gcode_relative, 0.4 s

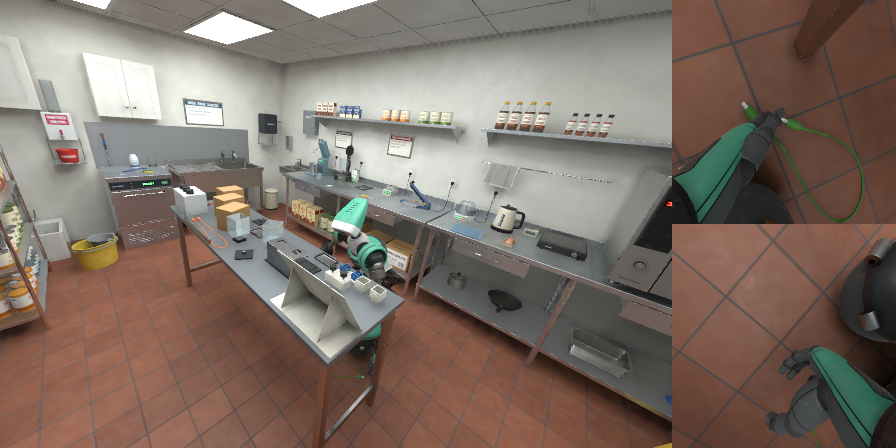R 407 -155 184, 70 32 -64, -58 -27 -77, 56, tips 15 11 124, 24 82 125, 6 82 125, -10 40 66, -21 39 60. L 181 334 111, 65 -56 -52, 19 -54 82, 29, tips 55 -104 74, 27 -143 97, 5 -154 102, -18 -145 97, -40 -123 85. Base. Camera 990 1352 1679, -40 -83 -38, -91 40 9

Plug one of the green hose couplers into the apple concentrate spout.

T2 G91 G1 X8.5 Y-5.7 Z-0.3 A0.0 B0.0 C-1.0 S29.1
M100 (base) 1.1 1.7 1.2
